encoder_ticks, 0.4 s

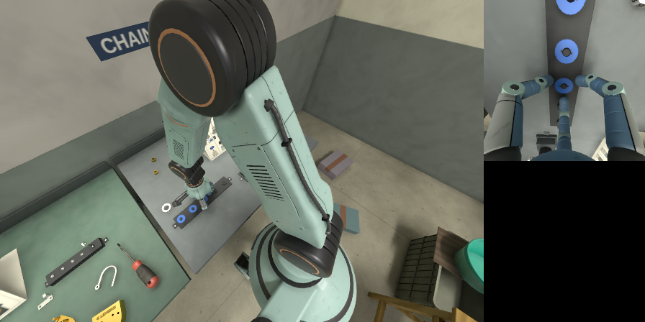R joints -13 21 133 -5 20 43, 327 76 26, 0 0 -100, 90 -43 0, 41, tips 0 -29 147, 24 14 146, -25 14 147. Torso joints 282. Base. Camera 23 159 672, 41 -41 -82, -71 -71 0
1905,2283,3556,1986,2273,2539,41,0,-29,147,24,14,146,-25,14,147,282,0,0,2048

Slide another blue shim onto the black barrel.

1905,2283,3556,1986,2273,2539,31,0,-23,147,21,12,147,-20,11,147,282,0,0,2048
